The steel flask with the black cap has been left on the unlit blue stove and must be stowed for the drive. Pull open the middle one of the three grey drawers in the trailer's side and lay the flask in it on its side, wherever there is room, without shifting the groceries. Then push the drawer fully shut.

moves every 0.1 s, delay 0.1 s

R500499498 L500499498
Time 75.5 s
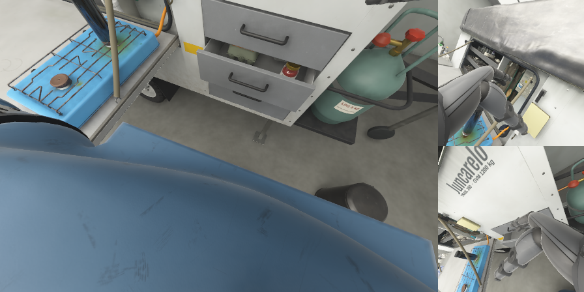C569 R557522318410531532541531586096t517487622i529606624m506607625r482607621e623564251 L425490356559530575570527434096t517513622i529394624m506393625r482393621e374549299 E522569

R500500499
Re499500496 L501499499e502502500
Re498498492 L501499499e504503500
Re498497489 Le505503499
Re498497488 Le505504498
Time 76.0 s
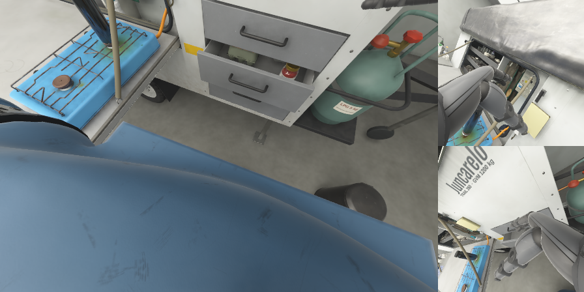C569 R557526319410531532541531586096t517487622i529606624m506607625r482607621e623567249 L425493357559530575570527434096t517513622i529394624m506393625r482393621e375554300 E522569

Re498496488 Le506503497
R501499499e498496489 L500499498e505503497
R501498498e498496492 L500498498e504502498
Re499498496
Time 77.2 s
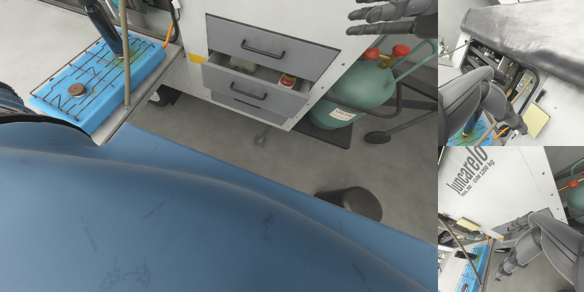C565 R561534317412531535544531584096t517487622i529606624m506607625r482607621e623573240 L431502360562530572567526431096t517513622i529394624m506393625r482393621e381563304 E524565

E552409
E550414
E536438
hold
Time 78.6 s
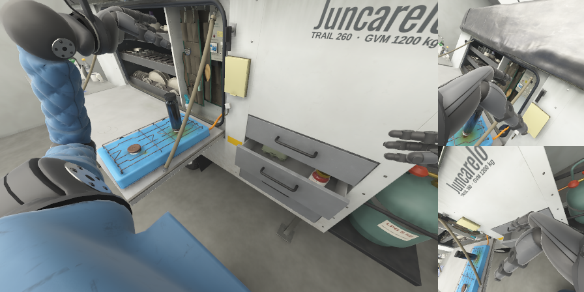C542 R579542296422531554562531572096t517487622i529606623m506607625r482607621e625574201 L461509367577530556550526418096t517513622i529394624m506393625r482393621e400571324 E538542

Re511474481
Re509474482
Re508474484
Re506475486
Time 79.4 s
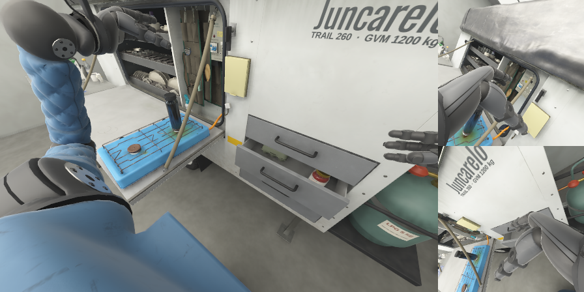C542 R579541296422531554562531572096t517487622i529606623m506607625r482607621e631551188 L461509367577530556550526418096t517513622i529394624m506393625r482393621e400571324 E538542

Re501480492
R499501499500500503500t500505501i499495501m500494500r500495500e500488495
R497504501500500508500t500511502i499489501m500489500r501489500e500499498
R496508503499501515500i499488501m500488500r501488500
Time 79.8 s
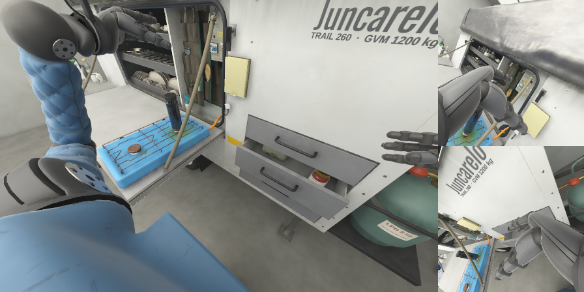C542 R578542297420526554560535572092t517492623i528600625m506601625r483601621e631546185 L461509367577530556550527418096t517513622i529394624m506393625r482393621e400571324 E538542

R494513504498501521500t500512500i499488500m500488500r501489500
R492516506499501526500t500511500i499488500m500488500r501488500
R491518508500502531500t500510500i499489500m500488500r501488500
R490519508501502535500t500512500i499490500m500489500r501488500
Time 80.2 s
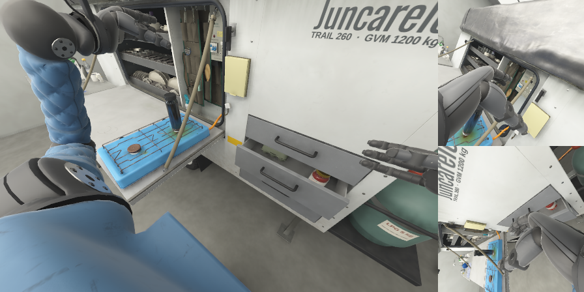C542 R575548300417495556543557570062t517506624i527584625m506586625r484586621e631555185 L461509367577530556550526418096t517513622i529394624m506393625r482393621e400571324 E538542

R490520508502501536500t500511500i500496500m500498500r500495500
R490520508504501535500t500499500m500499500
R491519509505501535500t500501500i500498500m500497500r500498500
R491518509505500535500t500509499i500494499m500496499r500498500
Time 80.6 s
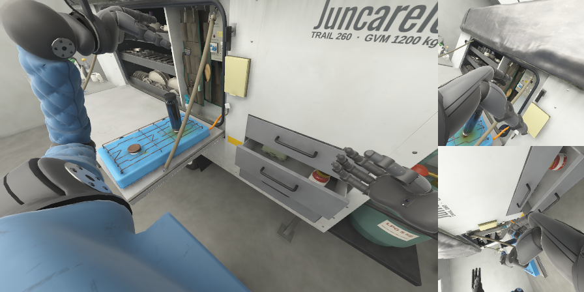C542 R571556304433450555509568573052t517512624i527580625m506581625r484580621e626572188 L461509367577530556550526418096t517513622i529394624m506393625r482393621e400570324 E538542

R492518508506499535500t502527495i499485498m500492499
R493518508507499535500t500501500i500499500m500499500
R493517508508498535500i500505501
R493519507509497535500t499486502
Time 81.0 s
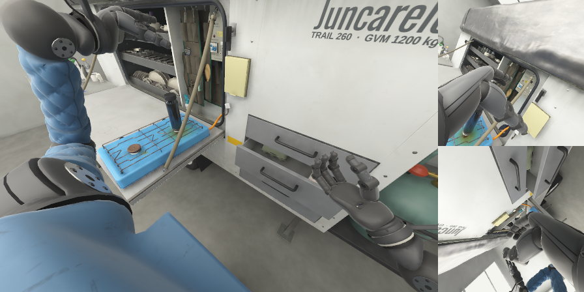C542 R569563308469417547472555578038t517521623i526575625m506577624r485579621e621583197 L461509367577530556550526418096t517513622i529394624m506393625r482393621e400570324 E538542

R494518507510496534500
R494518507510495534500e474528529
R495518507510495534500
R495518506510494534500
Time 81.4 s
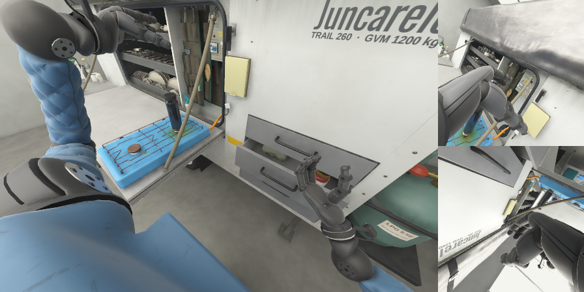C542 R568572312514407533445521581046t517515624i526578625m506578624r485579621e609596209 L461509367577530556550526418096t517513622i529394624m506393625r482393621e400571324 E538542

R495519506510493534500
R496519506510492533500
R497520506510492533500
R497520506509491533500
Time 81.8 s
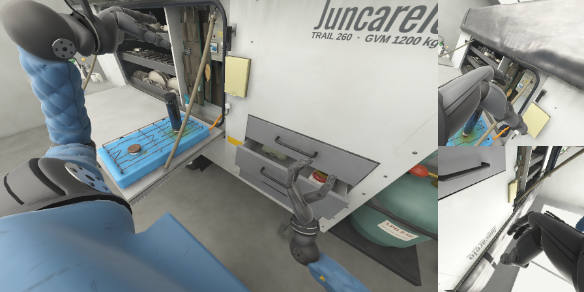C542 R567582315556421524436477574046t517515624i526578625m506578624r485579621e593606219 L461509367577530556550526418096t517513622i529394624m506393625r482393621e400571324 E538542

R496521507509489533500e469509520
R496521507509489533500e471507518
R496521507508489533500
R496522507507488533500
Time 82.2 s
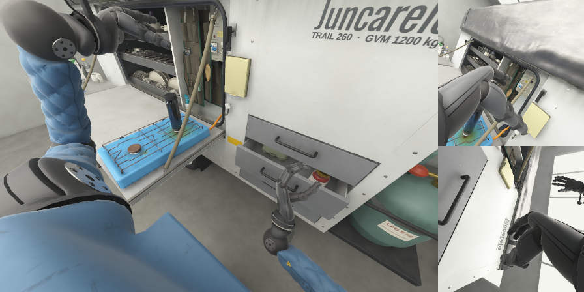C542 R567593319584454528447438558046t517515624i526578625m506578624r485579621e580611225 L461509367577530556550526418096t517513622i529394624m506393625r482393621e400570323 E538542

R496522507507487533500
R496523508506486533500
R495523509505486533500
R495523508504486533500
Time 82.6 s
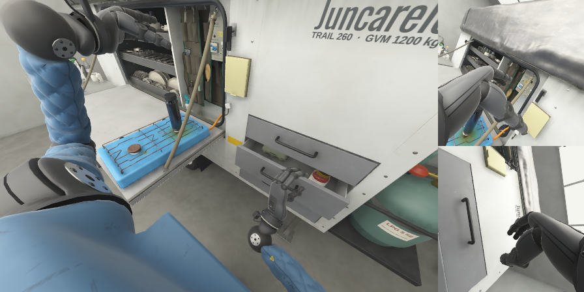C542 R565605323590496544475413543046t517515624i526578625m506578624r485579621e570614226 L461509367577530556550526418096t517513622i529394624m506393625r482393621e400570324 E538542

R494524508503485533500
R494524509502485532500
R494524509501485532500
R493522509500485530500
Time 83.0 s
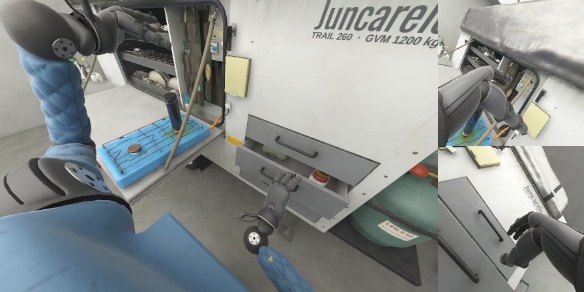C542 R562618329569536563512409539046t517515624i526578625m506578624r485579621e568616222 L461509367577530556550526418096t517513622i529394624m506393625r482393621e400570324 E538542

R493520508500487527500e506501494
R494516506500490522500
R496512504499492516500
R497507502499494510500
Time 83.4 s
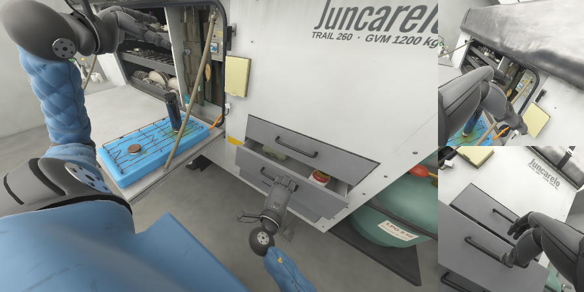C542 R558627332541556572536417544046t517515624i526578625m506578624r485579621e570616219 L461509367577530556550526418096t517513622i529394624m506393625r482393621e400570324 E538542

hold
hold
R500498498500500500500
hold
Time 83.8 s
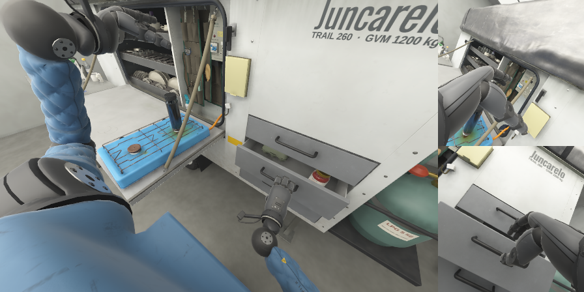C542 R557627333538558572537419545046t517515624i526578625m506578624r485579621e571616219 L461509367577530556550526418096t517513622i529394624m506393625r482393621e400570324 E538542

hold
R501499499
R501500500t500504500i500497500m500497500r500497500
R503503504t500506500i499495500m500495500r500495500
R505507510t500506500i499494500r500495500
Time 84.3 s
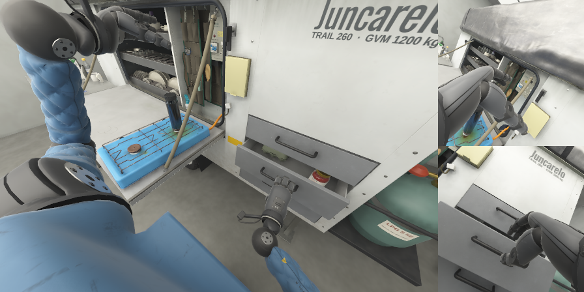C542 R558628333538558572537419545043t517517624i526577625m506577624r485577621e571616219 L461509367577530556550526418096t517513622i529394624m506393625r482393621e400570324 E538542

R508511516t500505500i499494500m500495500r500495500
R509513520t500504500i500495500m500495500r500495500
R510514520t500501500i500498500m500500501r500496500
R510514519t501511497i499493498m500497499r500497500e500488523
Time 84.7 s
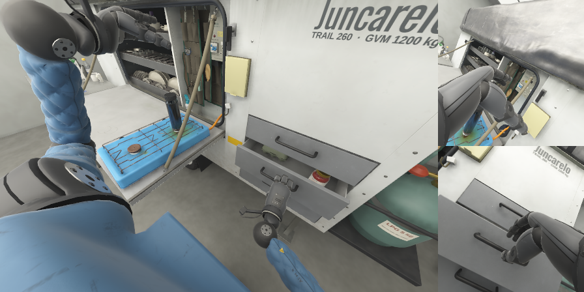C542 R561634341538558572537419545031t517523624i526570625m506570624r485571621e569614226 L461509367577530556550526418096t517513622i529394624m506393625r482393621e400570324 E538542

R508512515t500502500i500499500m500498500e504486523
R507507511t500508498i500495499m500497499e503488518
R504503505t501514496i499492498m500495499e501494510
Rt500497500i500502500m500500501
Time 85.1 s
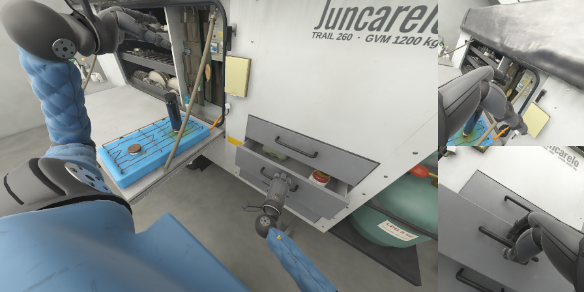C542 R565639348538558573537419545021t517530622i525565624m506568624r485569621e570609234 L461509367577530556550526418096t517513622i529394624m506393625r482393621e400571323 E538542

Rt499492502m500501501
Rt499489503
Rt500495501
Rt500499500
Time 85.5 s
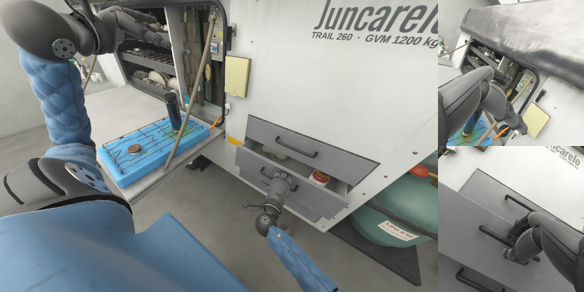C542 R565639348538558572537419545027t517524624i525568624m506568625r485569621e570609234 L461509367577530556550526418096t517513622i529394624m506393625r482393621e400570324 E538542

R500498498
hold
R500498498
R500498498
hold
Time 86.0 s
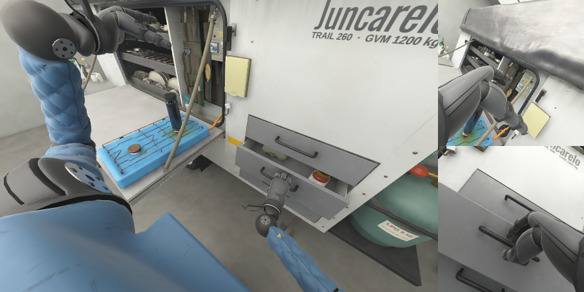C542 R564639348538558572537419545027t517524623i525568624m506568625r485569621e570609233 L461509367577530556550526418096t517513622i529394624m506393625r482393621e400570324 E538542

hold
R501499498t500505500i500496500m500494500r500495500
R502499497e505497502
Rt500505500i500496500m500494499r501494500
Rt500504500i500496500m500494499r501494500
Rt500504500i500496500m500495500r501494500
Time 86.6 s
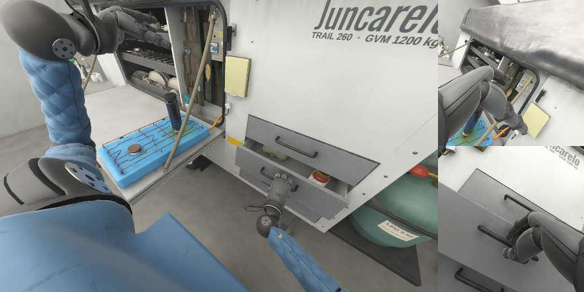C542 R565639347538558572537419545017t517530623i525564624m506562624r486563621e572609234 L461509367577530556550526418096t517513622i529394624m506393625r482393621e400571323 E538542

Rt500504500i500496500m500496500r501494500
Rt500504500i500496500m500496500r501494500
Rt500504500i500496500m500495500r501494500
Rt500499500i500496500m500498500r500499499
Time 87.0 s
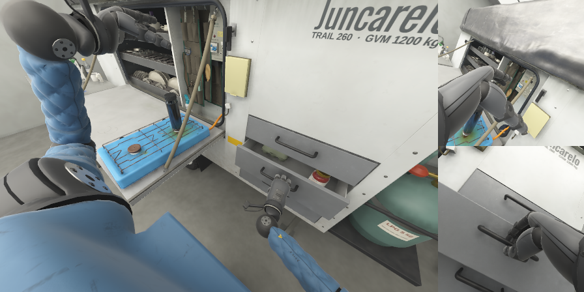C542 R565639347538558572537419545008t517533624i525559625m506557625r487556622e572609234 L461509367577530556550526418096t517513622i529394624m506393625r482393621e400571323 E538542

Rt500499500i500495500m500501500 L500499499
Rt501508498i500497499m500497499r500497499 L496505502499499500500
Rt503524491i499489495m500492496r500496499 L492514506498498500500
R497498495t505537482i498481490m500488494r500494498 L488523512497496500500
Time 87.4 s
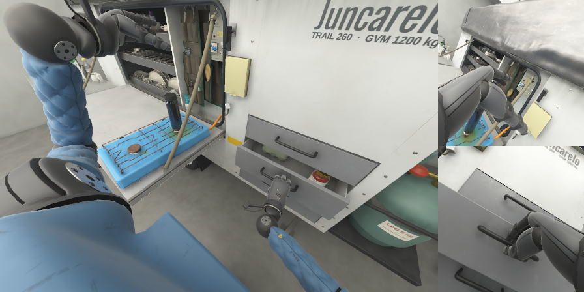C542 R565639347538558572537419545004t517535623i524557624m506555625r487555622e572609234 L460513369576531557551525418096t517513622i529394624m506393625r482393621e401575322 E538542

R493498491t506539479i498478489m500487494r501492497 L485529516496495500500
R489497485m500488494 L482534518494494500500
R486495481t506535481 L479537520494494500500
R483495478 L479539521494494500500e506529478
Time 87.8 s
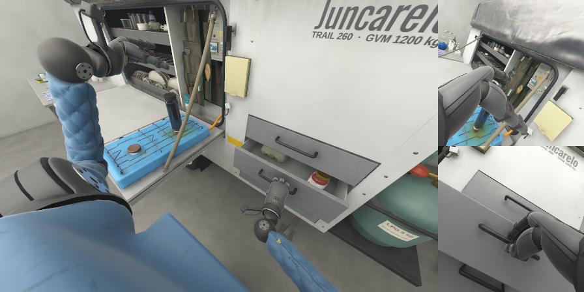C542 R561640342537558572537419546000t517539622i524556624m506553624r487553621e571611229 L452528378571536560558519421096t517513622i529394623m506393625r482393621e406589315 E538542

R480495475r500494497 L479539521494494500500e504524478
R476495470 L480539521494493501500e505521479
R473495466 L480539522494493501500e506518481
R472495465 L479539522494494500500e505515484
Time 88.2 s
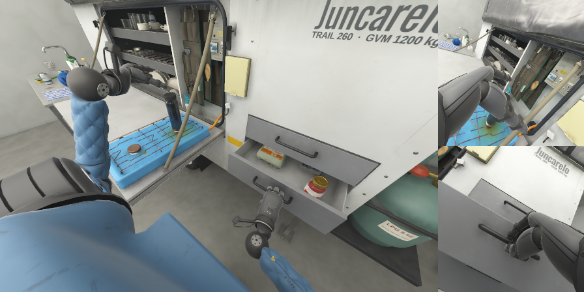C542 R551640330537558572537419546000t517538622i524555624m506552624r487553621e570615221 L442547389565542563565512425096t517513622i529394623m506393625r482393621e408599306 E538542

R472495465 L479539521494494500500e505513486
R472495465 L480539522494493500500e505510489
R472495465 L480538522494493500500
R474495467 L481537520494494500500
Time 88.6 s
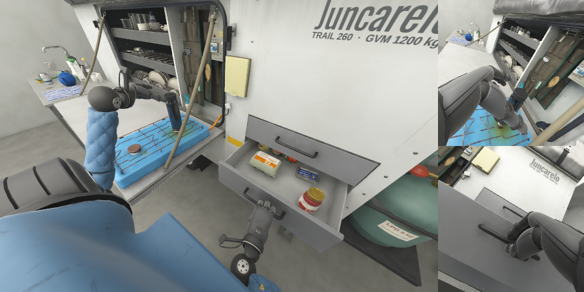C542 R539640315537558572537419545000t516538622i524555624m506552624r487552620e566619213 L433566399559548565572504431096t517513622i529394623m506393625r482393621e410604301 E538542

R476496470e491505488 L483533517495495500500
R480496475 L486526514496495501500
R484495479 L490518510497496501500
R488495483 L495508505
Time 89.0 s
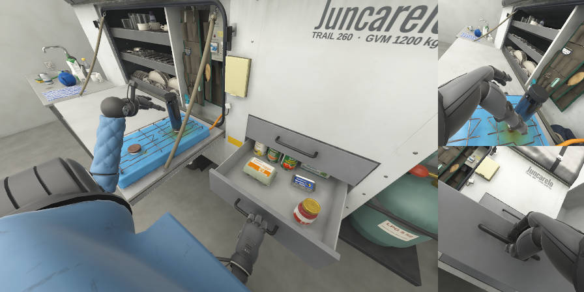C542 R530640305537558573537419545000t516538622i524555623m506551623r487552620e562621208 L426578407555553565576500436096t517513622i529394623m506393625r482393621e412605300 E538542

R491496487
R495496492
hold
hold
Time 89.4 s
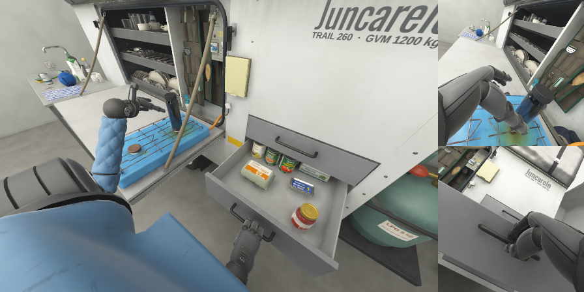C542 R527640302537558573537419545000t516538622i524554623m506551623r487552620e561622206 L426579407554553565577500436096t517513622i529394623m506393625r482393621e412605300 E538542

Rt507536480m500492495
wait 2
L500497497
L500496496
L501496497
hold
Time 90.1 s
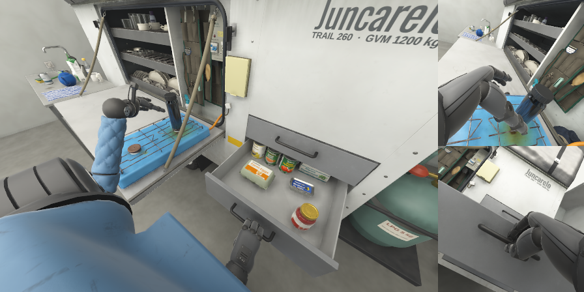C542 R527640302538558573537419545000t516538622i524554623m506551623r487551620e561622206 L426579407554553565577500436096t517513622i529394623m506393625r482393621e412605300 E538542

Ri499482490m500493496
hold
Lt500498501i500502501m500503500r500503500
L504501502499500500500t500492502i499508501m500508500r501508500
L508505508499500501500t500489501i499511501m500512500r501512500
L513510513499500501500t500492501i499506500m500505500r500505500
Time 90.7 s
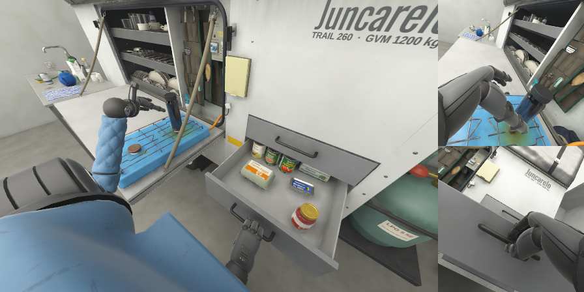C542 R528640302538558573537419545000t516538622i524554623m506551623r487551620e561622206 L427579408554554565577500436092t517508623i528400625m506398625r483399621e413605302 E538542

L516513516498500502500t500496500i500504500m500505500r500505500e506497511
L518514518498500502500t500491501i500506501m500503500r500502500e507497512
L517514518t500499500i500501500m500502500e510498513
L517515517
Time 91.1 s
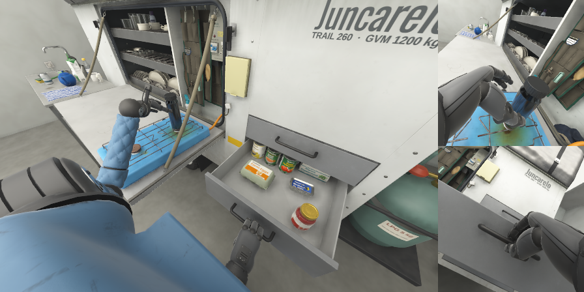C542 R527640302538558573537419545000t516538622i524554623m506551623r487551620e561622206 L434586416553557563577500436076t517498624i528408625m506405625r483405621e416604306 E538542

L515514516
L512510512500500500500
Ri499483492m500494497r500495498 L509507508
L505503503
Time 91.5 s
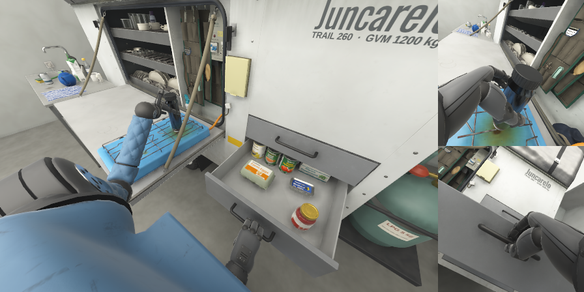C542 R527640302538558573537419545000t516538622i524554623m506551623r487551620e561622206 L440592423553557563577500436079t517501624i528405625m506405625r483405621e421604310 E538542

hold
hold
Lt500498500i500503500m500503500r500503500
Lt500496500i500505500m500505500r500505500
Lt500496500i500505500m500505500r500505500
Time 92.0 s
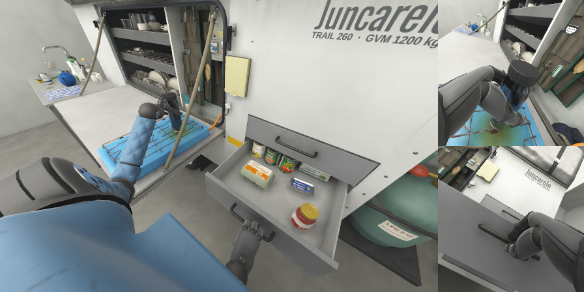C542 R527640302538558573537419545000t516538622i524554623m506551623r487551620e561622206 L441593424553557563577500436075t517499624i528408625m506408625r483408621e421604310 E538542

Lt500496500i499505500m500505500r500505500
Lt500496500i499505500m500505500r500505500
Lt500496500i500505500m500505500r500505500
Lt500496500i500505500m500505500r500505500
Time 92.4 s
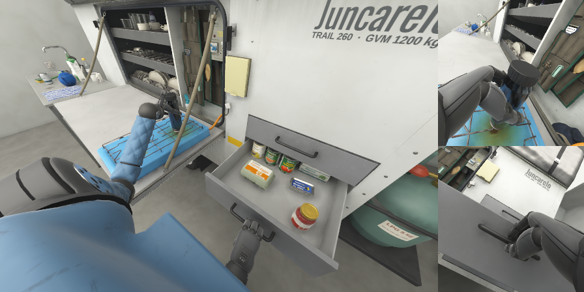C542 R527640302538558573537419545000t516538622i524554623m506551623r487551620e561622206 L441593424553557563577500436064t517494624i527414625m506413625r484414621e421604310 E538542

Lt500496500i500505500m500499500r500505500
Lt500496500i500505500r500505500
Lt500496500i500505500m500498500r500505500
Lt500501500i500499500r500505500
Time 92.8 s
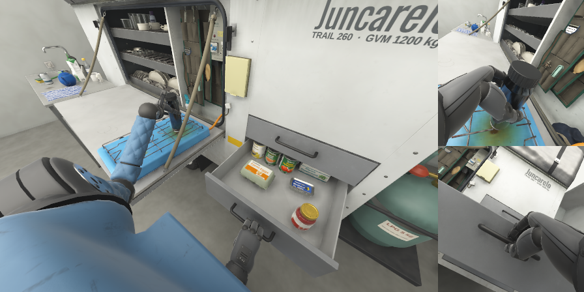C542 R527640302538558573537419545000t516538622i524554623m506551623r487551620e561622206 L441593424553557563577500436059t517491624i527419625m506413625r484419621e421604310 E538542

Lt500485499i499508500m500505500r500502500
Lt502468495i499517498m500510499r500504499
Lt503457488i498524495m500513497r500507499
L500496498t503459489i498524495m500511498
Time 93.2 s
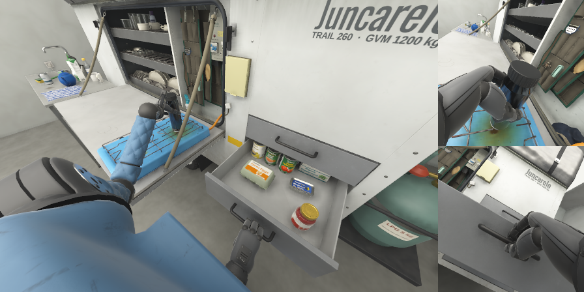C542 R527640302538558573537419545000t516538622i524554623m506551623r487551620e561622206 L441593424553557563577500436053t517487624i527420625m506416625r484420621e421604310 E538542

L500489498t504458487i498527493m500514497
L499479498500500500500i498527494
L499466496499502501500
Rt508536480r500494497 L499456493498504501500e488480517
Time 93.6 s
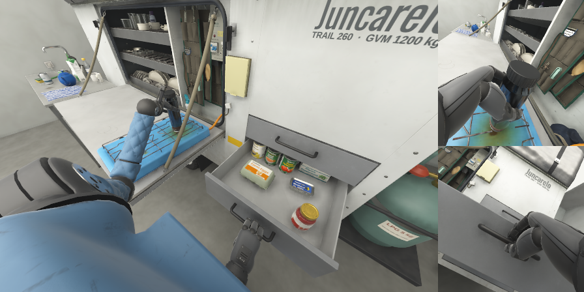C542 R527640302538558573537419545000t516538622i524554623m506551623r487551620e561622206 L441586424553558562576500435052t516487623i527420625m506416624r484420621e420602313 E538542

L499449488496506501500e483473520
L499446484494509502500e482467521
L498445482493512502500
L498445481492513502500
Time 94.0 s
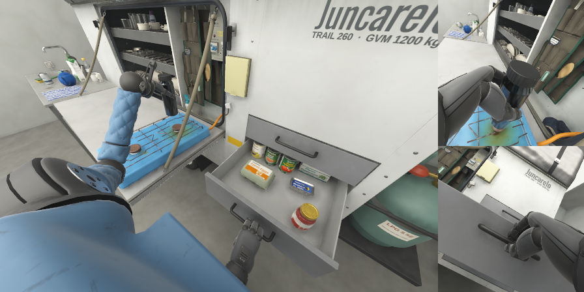C542 R527640302538558573537419545000t517538622i524554623m506551623r487551620e561622206 L440564418559564549567495426052t516487623i527420625m506416624r484420621e413588322 E538542

L499447481492513503500
L501447480492513503500
L507451476492514503500
L513457472493516503500e487456508
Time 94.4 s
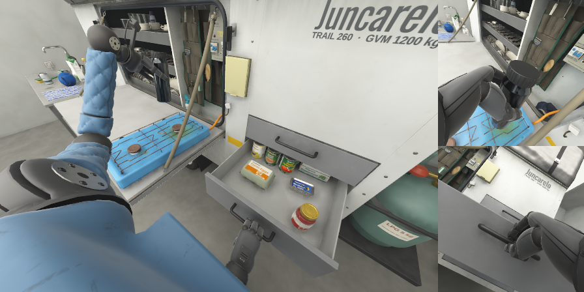C542 R528640302538558573537419545000t517538622i524554623m506551623r487551620e561622206 L442542409564572528551488415052t516487623i527420625m506416624r484420621e407568330 E538542

L521466470494517502500e481458499
L527473468494517502500e481461495
L529479469494516502500e490469498
L528482471495515502500e498475502
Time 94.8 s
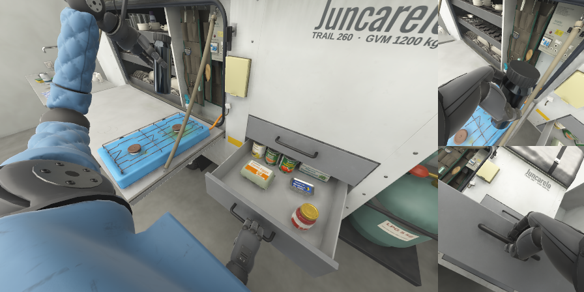C542 R528640302538558573537419545000t517538622i524554623m506551623r487551620e561622206 L453531395565576504529480406052t516487623i527420625m506416624r484420621e400551329 E538542

L530486472495515503500e508484508
L535490472495516504500e517489514
L542498474496517506500e518491514
L545509478498516509500t506458488e520493514
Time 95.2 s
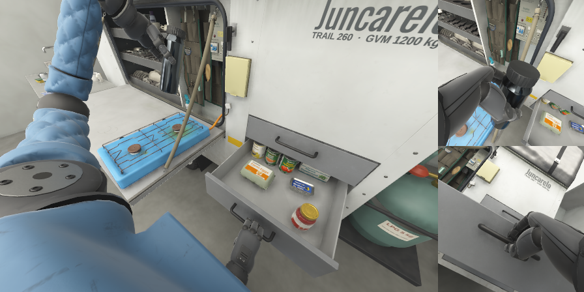C542 R527640302537558573537419545000t517538622i524554623m506551623r487551620e561622206 L467528383558580483507474404052t516487623i527420625m506416624r484420621e405544334 E538542

L546517481499514511500e520494513
L547521483499513512500e523493514
L547523484499513513500e527495515
L547523485499514513500e531493515
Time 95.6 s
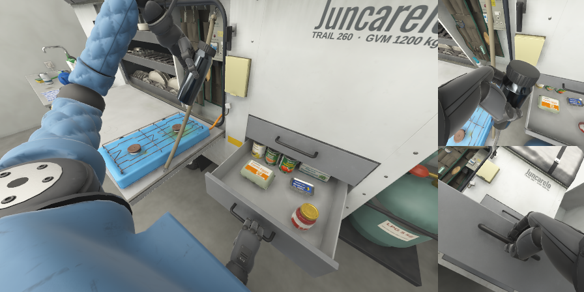C542 R527639302538558573537419545000t517538622i524554623m506551623r487551620e561622206 L487538376537589471492472404052t518487624i527420625m506417624r484420621e415541340 E538542

L546523484500513512500e531492513
L545524483500512512500e533493512
L543527480501512512500e534496511
L541528477504511512500e533495509
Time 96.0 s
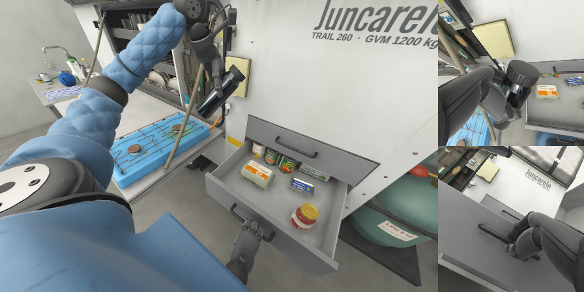C542 R527640302537558573537419545000t517538622i524554623m506551623r487551620e561622206 L507551369513593466479469407052t518487624i527420625m506417624r484420621e430539345 E538542

Re501500502 L536530473506509512500e530498507
L532531470508507511500e528498505
Ri499484492m500495497 L529533468509507510500e528499504
L528534468510507510500e530497503
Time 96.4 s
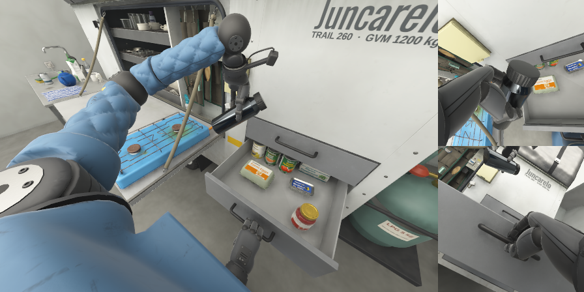C542 R527639302538558573537419545000t517538622i524554623m506551623r487551620e561622206 L521566357492597477472475407052t518487624i527420625m506417624r484420621e443537348 E538541

L529534468510507510500e537492501
L529533468510507510500e541490499
L528536469509506511500e547490496
L526537470509505511500e552493492
